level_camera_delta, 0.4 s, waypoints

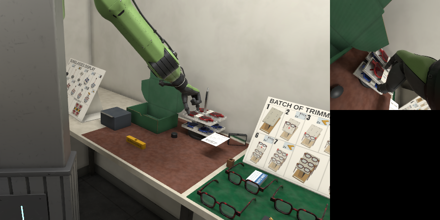R 166 436 1236, 29 93 -23, 68 -3 73, 36, tips 15 11 124, 15 82 126, 7 43 74, -10 40 66. Base. Camera 578, 2 34 94, 100 -7 0

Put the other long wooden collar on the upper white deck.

R456498436521482511501t500500500i500500500m500500500r500500500 B500500500
